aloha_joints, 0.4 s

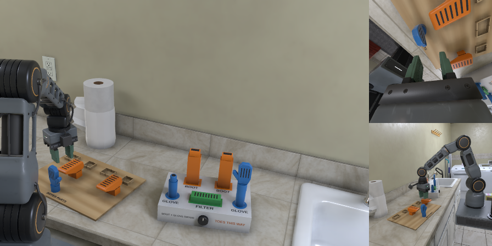R joints -24 13 115 0 52 -42, 423 158 158, 1 0 -100, 91 -42 1, 39. Torso joints 574. Base. Camera -450 -578 809, 85 30 -42, 36 -93 6
[-0.410, 0.221, 2.003, -0.001, 0.905, -0.726, 0.42, 0.574, 0.000, 0.000, 0.000]

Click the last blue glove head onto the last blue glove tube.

[-0.506, 0.299, 1.975, -0.010, 0.870, -0.785, 0.42, 0.574, 0.000, 0.000, 0.000]
